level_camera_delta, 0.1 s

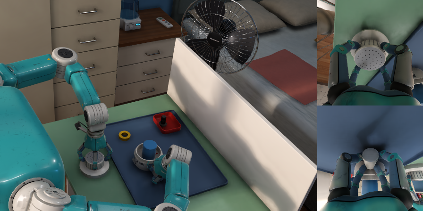R 133 1171 1093, -23 86 46, -91 -36 22, 32, tips 0 -23 123, 25 0 123, 0 22 122, -22 0 122. L -101 1154 1118, 0 100 0, -13 0 99, 67, tips 0 40 123, 40 0 123, 0 -40 123, -40 0 123. Base. Camera 2002, 7 62 78, 99 -12 0

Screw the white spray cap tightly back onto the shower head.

R500502500499500499485t500520490i472500485m500474485r526500485 L500497500500500500481t500475491i466500486m500535486r534500486 B500500500
